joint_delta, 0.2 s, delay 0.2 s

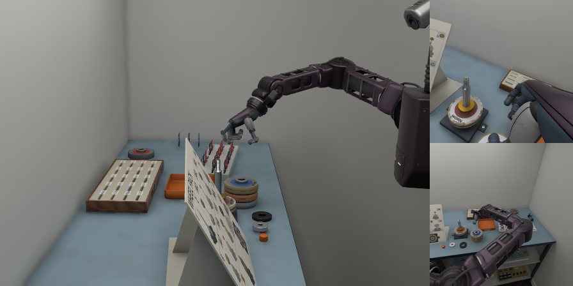R joints 110 57 -112 104 98 -38 43, 533 -137 1086, -9 45 -89, 98 21 0, 30, tips 13 10 91, 13 69 91, 5 36 62, -8 34 55, -18 33 50. Torso joints 701. Base. Camera 369 1329 1492, 15 -95 -26, -99 -16 2

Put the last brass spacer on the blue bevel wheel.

R459342560375599480399504t500497503i500503503m500500500r500500500l500500500 T505 B500500500
